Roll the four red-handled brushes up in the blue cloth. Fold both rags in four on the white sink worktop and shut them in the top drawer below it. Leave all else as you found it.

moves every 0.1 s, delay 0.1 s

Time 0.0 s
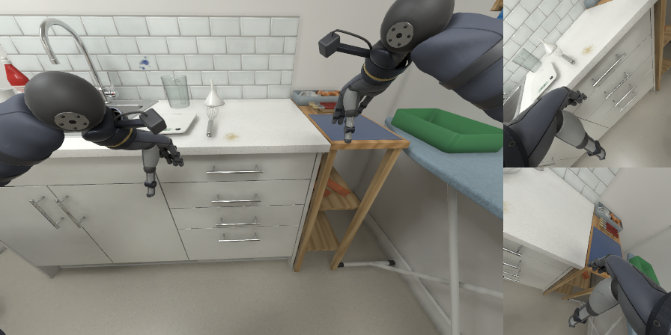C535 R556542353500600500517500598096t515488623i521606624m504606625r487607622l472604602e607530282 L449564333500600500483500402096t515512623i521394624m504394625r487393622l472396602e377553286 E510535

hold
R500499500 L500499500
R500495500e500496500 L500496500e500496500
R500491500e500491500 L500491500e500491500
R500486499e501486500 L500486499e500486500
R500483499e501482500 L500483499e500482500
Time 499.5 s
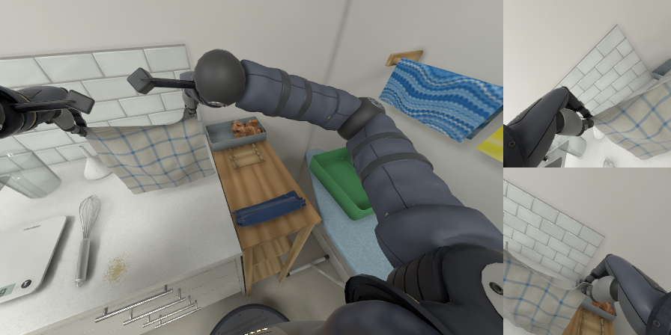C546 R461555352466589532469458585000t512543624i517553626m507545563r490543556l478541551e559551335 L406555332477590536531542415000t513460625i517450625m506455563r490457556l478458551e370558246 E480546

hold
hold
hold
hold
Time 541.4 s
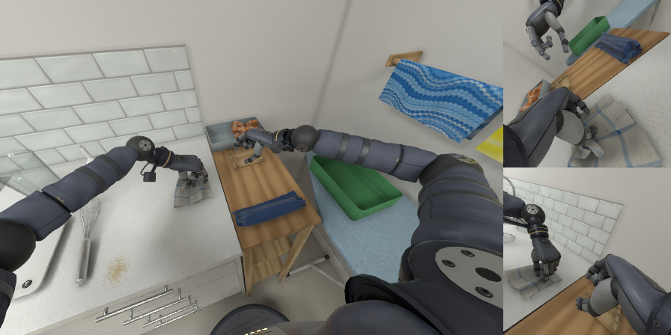C546 R492600363446584504439458567026t515518624i515575625m506544574r490540566l478539559e606571312 L451627353509599503405510469014t515474624i515432625m507456574r490460566l479461559e394575274 E480546

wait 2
L504500502
L507500503
L509500503e505497506
L510500503e505497505
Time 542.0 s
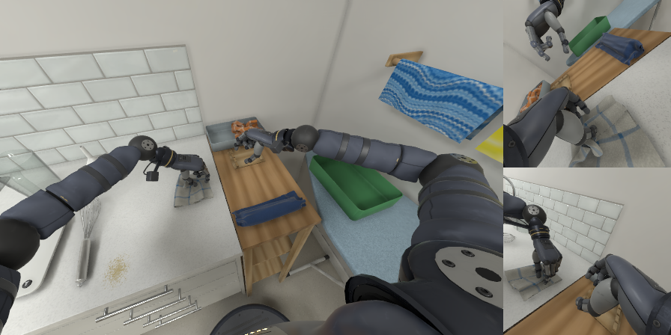C546 R492600363446584504439458567026t515518624i515575625m506544574r490540566l478539559e606571312 L453627354509600503405510469014t515474624i515432625m507456574r490460566l479461559e395575275 E480546

L511500504e507499506
L512500504e508500507
L512500504e508500507
L514500504e508499506
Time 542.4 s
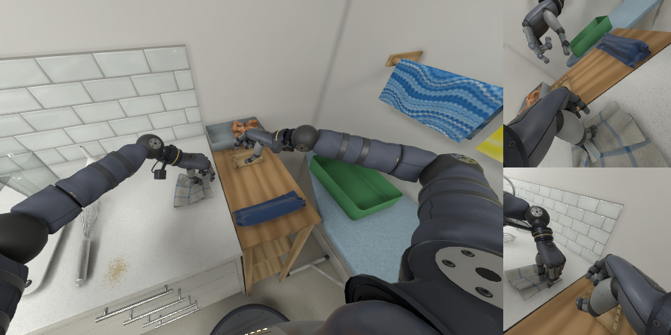C546 R492600363446584504439458567026t515518624i515575625m506544574r490540566l478539559e606571312 L458627356509600503405510469014t515474624i515432625m507456574r490460566l479461559e398574277 E480546

L514501505
L514500505
L513497504
L511494504
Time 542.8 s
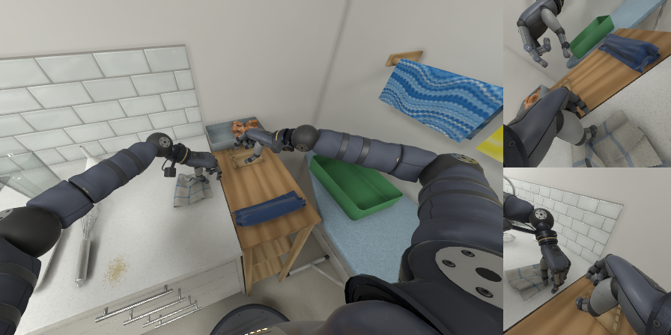C546 R492600363446584504439458567026t515518624i515575625m506544574r490540566l478539559e606571312 L464627358509600503405510469014t515474624i515432625m507456574r490460566l479461559e403574281 E480546

L507491503500500499500
L504489501
L503489500
L502489501
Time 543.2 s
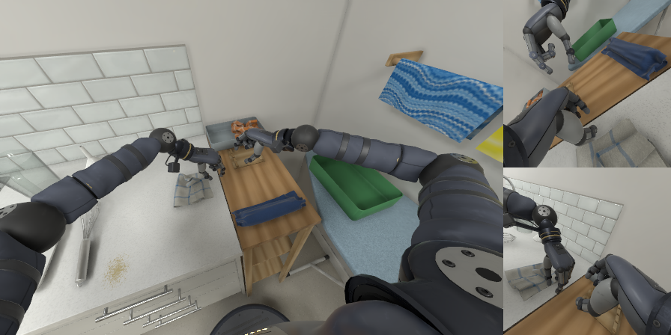C546 R492600363446584504439458567026t515518624i515575625m506544574r490540566l478539559e606571312 L466623359510599503406511469014t515474624i515432625m507456574r490460566l479461559e404573282 E480546

L502490501
L502492500
L502495500
hold
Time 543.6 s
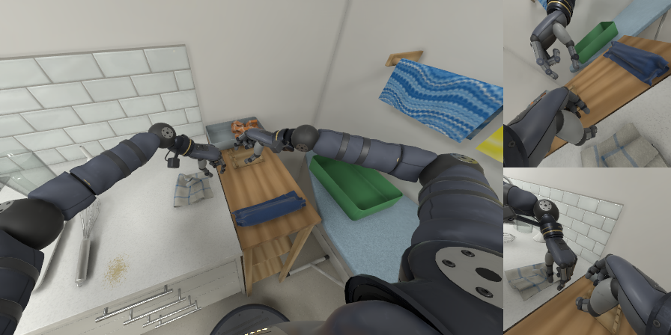C546 R492600363446584504439458567026t515518624i515575625m506544574r490540566l478539559e606571312 L467619359510599503405511469014t515474624i515432625m507456574r490460566l479461559e404571282 E480546

hold
hold
L490494496500498499500
L480487492500496498500
L474483490499495498500e476492485
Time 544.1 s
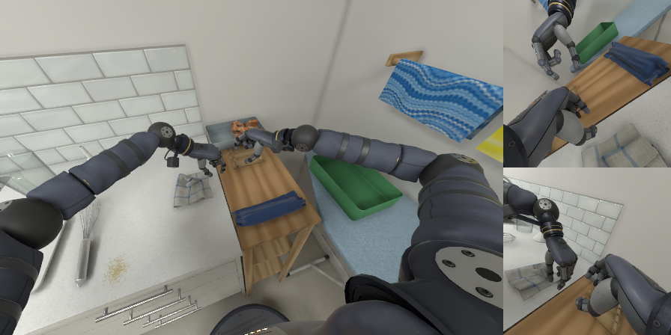C546 R492600363446584504439458567026t515518624i515575625m506544574r490540566l478539559e606571312 L466618358511599503406511468014t515473624i515432625m507456574r490460566l479461559e402570281 E480546

L473483489499495497500e476491484
L471482489499494497500
L468480488499493496500
L464481486499492496500
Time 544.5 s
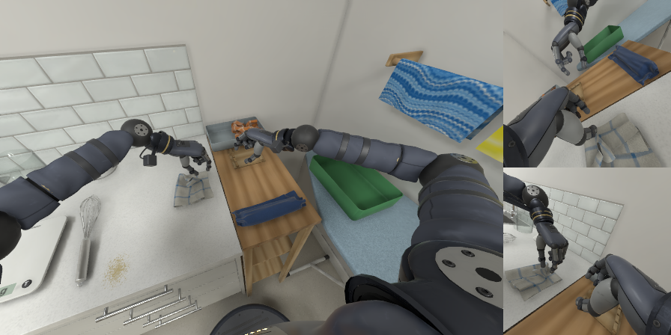C546 R492600363446584504439458567026t515518624i515575625m506544574r490540566l478539559e606571312 L455611354514599503409514460014t515473624i515432625m507456574r490460566l479461559e392567274 E480546

L459485484498492496500
L456491483498491496500e474497468
L454495483499491496500e476498468
L454498483499491496500e478499466
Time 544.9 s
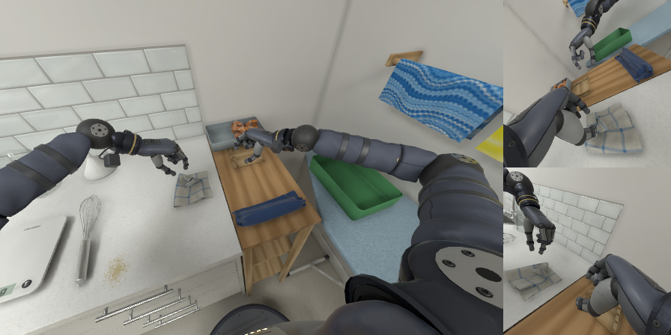C546 R492600363446584504439458567026t515518624i515575625m506544574r490540566l478539559e606571312 L438604348520598504416519449014t515473624i515432625m507456574r490460566l479461559e380566262 E480546

L456498483498491496500
L459498484498491496500
L461498485499492496500
L465498486499493497500
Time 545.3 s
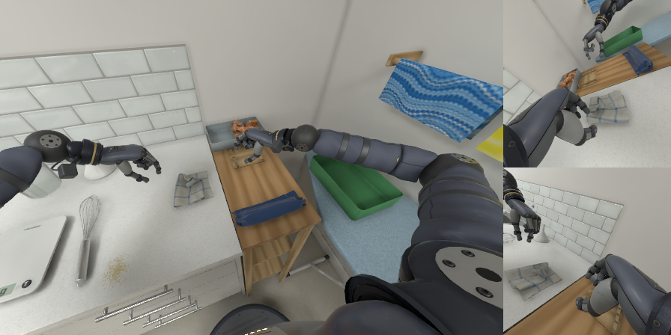C546 R492600363446584504439458567026t515518624i515575625m506544574r490540566l478539559e606571312 L417603340526596506426523437014t515473624i515432625m507456574r490460566l479461559e371566245 E480546

L468498488499494497500
L472498489499494498500e493496482
L475499490499495498500
L485499494
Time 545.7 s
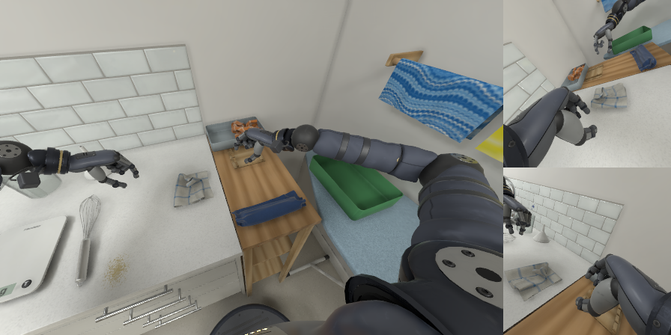C546 R492600363446584504439458567026t515518624i515575625m506544574r490540566l478539559e606571312 L405602335529596507433525430014t515473624i515432625m507456574r490460566l479461559e368566238 E480546

hold
L501500501500500500500
L501500501
R499500499t500504500i500496500
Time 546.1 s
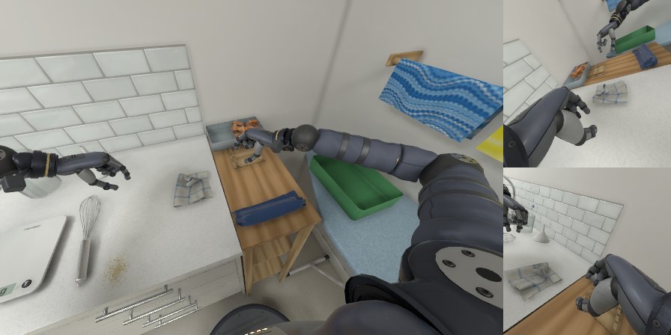C546 R492600363446584504439458567026t515518624i515575625m506544574r490540566l478539559e606571312 L401602333530595507435526429014t515473624i515432625m507456574r490460566l479461559e368565236 E480546

R492501497501500496500t500505500
R485502495501501492500i500495500
R480501493502502490500t500504500i500496500
R478502493503502490500r500500499
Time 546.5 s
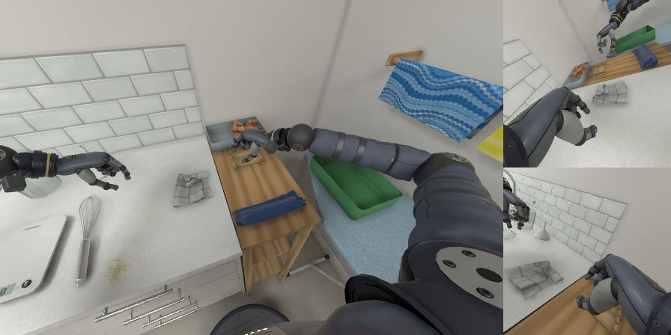C546 R489600362451587505437460567020t515522624i515572625m506544574r490540566l478539559e603572315 L401602333530595507435526429014t515473624i515432625m507456574r490460566l479461559e368565236 E480546

R476503492503501489500t501510498i501490498m500500498r500500498l501500498
R474503491503501487500t500502500i500497500m501500500r500500499l501500500
R472502490503502485500t501509498i501491498m500500498r500500499l500500499
R469503490503503485500t500496501i499504501m500500501r500500501l500500501
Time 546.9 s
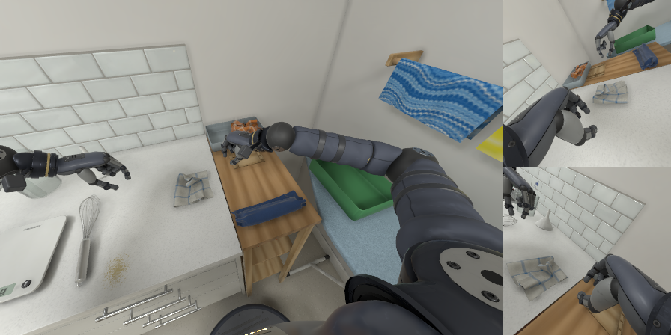C546 R480602359466594510433469567010t516529623i516564625m506544573r490540565l479539558e591574322 L401602333530595507435526429014t515473624i515432625m507456574r490460566l479461559e368565236 E480546

R468504489504503484500t499496501l500500501e450494521
R467504489504502484500e447492518
R467504489504502484500e445490515
R468507489504502484500t500499500
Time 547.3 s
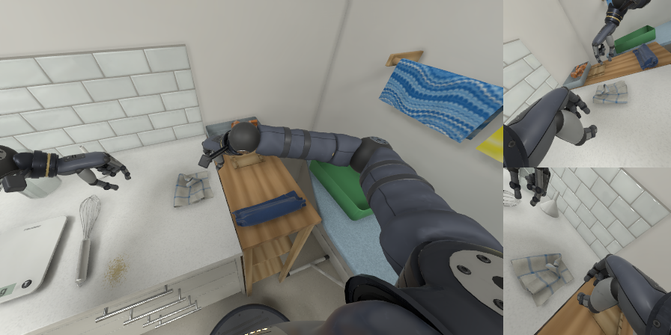C546 R467604355489598516430481568014t515526624i515567625m506544574r490540566l479539559e570573331 L401602333530595507435526429014t515473624i515432625m507456574r490460566l479461559e368565236 E480546

R468511490504501486500
R468515490504499487500
R470518491504499488500
R472518492504499490500
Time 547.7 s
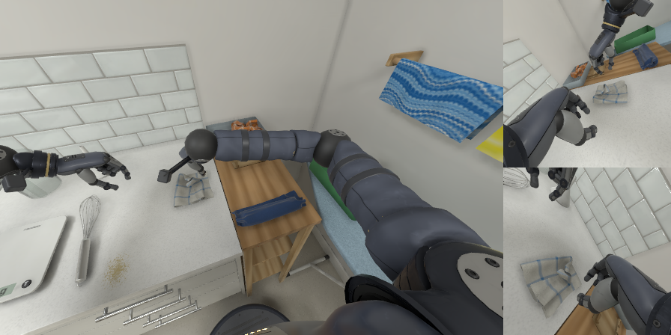C546 R454608350511597521428493569015t515526624i515568625m506544574r490540566l479539559e547570333 L401602333530595507435526429014t515473624i515432625m507456574r490460566l479461559e368565236 E480546

R475517493504499491500
R478515494503499492500
R487508496502499496500
R495503498
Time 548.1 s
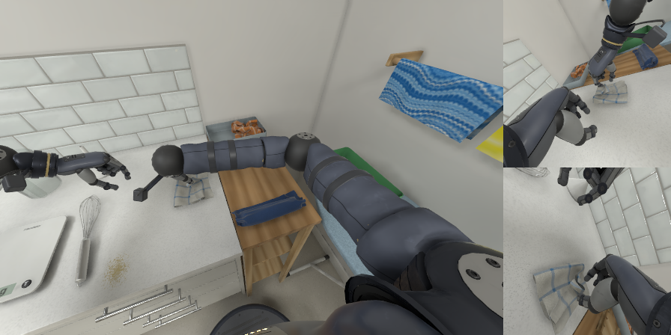C546 R443615348524593527426500567015t515526624i515568625m506544574r490540566l479539559e530571330 L401602333530595507435526429014t515473624i515432625m507456574r490460566l479461559e368565236 E480546

R500500500500500500500
hold
hold
R508496502499500504500t500496500i500504500e513498504
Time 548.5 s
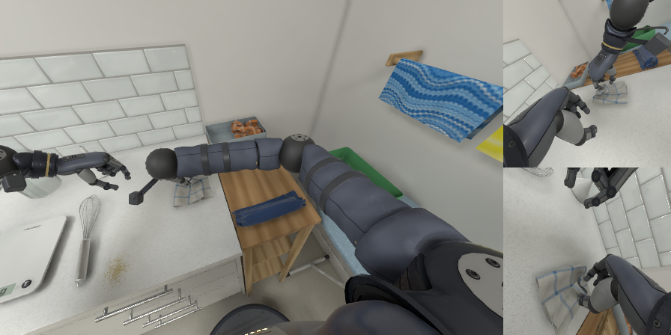C546 R442616347525593527426500567015t515526624i515568625m506544574r490540566l479539559e528571330 L401602333530595507435526429014t515473624i515432625m507456574r490460566l479461559e368565236 E480546

R515492504497500508500t500493500i500507500e527499507
R521490506496500510500e534501507
R523490506496500510500
R524489507495500511500
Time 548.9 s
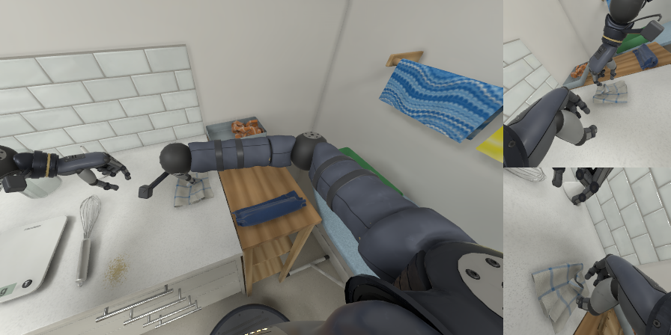C546 R447614349517596524426496567024t515520624i516574626m506544574r490540566l479539559e538571332 L401602333530595507435526429014t515473624i515432625m507456574r490460566l479461559e368565236 E480546

R524487507495500512500
R527486508494500513500
R531486509494500514500
R536488511495499515500
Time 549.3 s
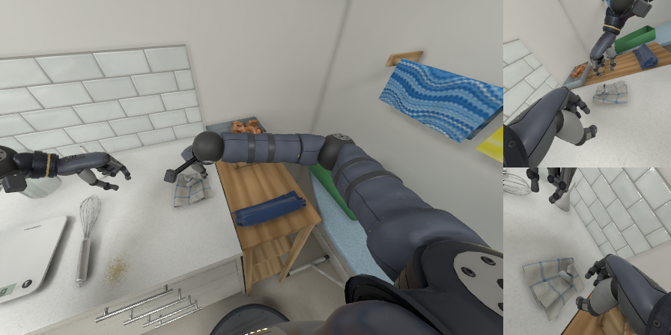C546 R457608351499599517428488568025t515519624i515575626m506544574r490540566l479539559e556573333 L401602333530595507435526429014t515473624i515432625m507456574r490460566l479461559e368565236 E480546

R539490512496499516500e560503486
R541492513496499516500e560501481
R541494513497498516500e558501476
R540495513498498515500e553498474
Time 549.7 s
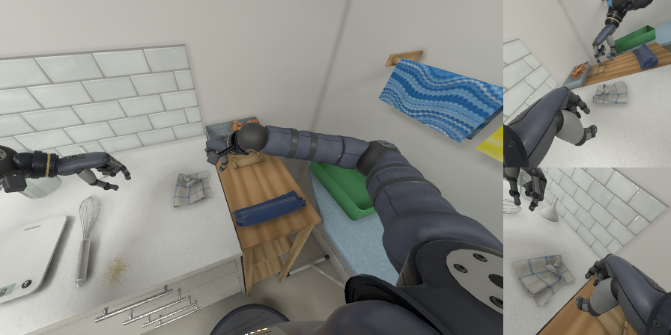C546 R472604356476597510431476568025t515519624i515575626m506544574r490540566l479539559e581574327 L401602333530595507435526429014t515473624i515432625m507456574r490460566l479461559e368565236 E480546

R538496513498499514500e544495475
R534496512498499512500
R530497510498498511500
R527497509498499510500
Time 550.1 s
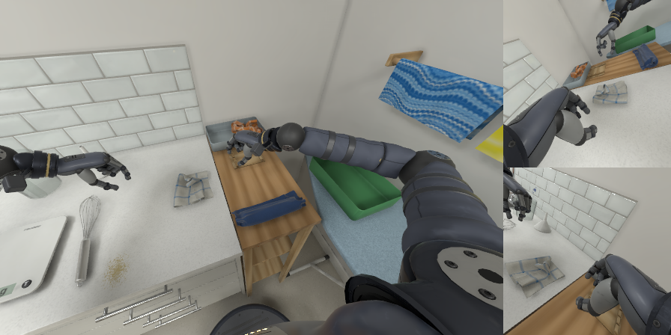C546 R488601362457590507436464567025t515519624i515575626m506544574r490540566l479539559e600573316 L401602333530595507435526429014t515473624i515432625m507456574r490460566l479461559e368565236 E480546

R524498508498499509500
R514499505499499506500
R505500502
hold
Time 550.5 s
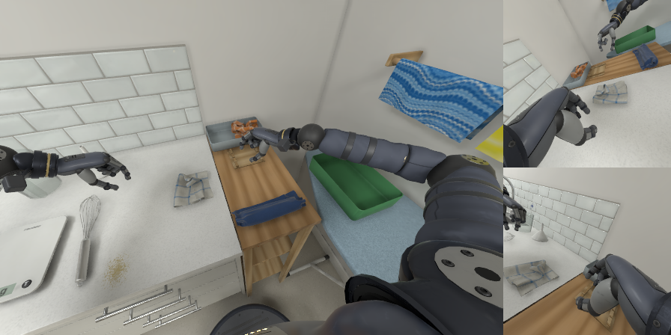C546 R497600365445584504440457567025t515519624i515575626m506544574r490540566l479539559e609570310 L401602333530595507435526429014t515473624i515432625m507456574r490460566l479461559e368565236 E480546

hold
hold
hold
L506500502500503502500t500501500i500499500
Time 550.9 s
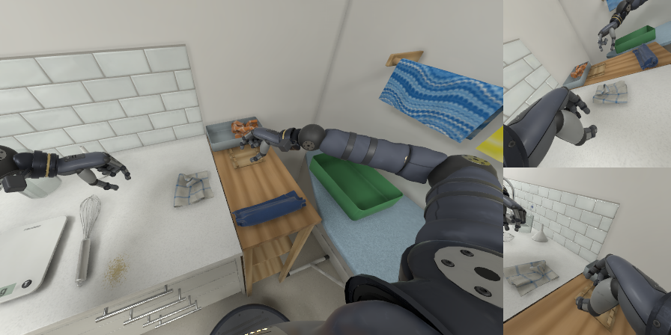C546 R497600365445584504440457567025t515519624i515575626m506544574r490540566l479539559e609569310 L401602333530595507435526429014t515473624i515432625m507456574r490460566l479461559e368565236 E480546

L511501504500506504500
L515502506500508505500
L515502507500508506500
L516501506500509506500
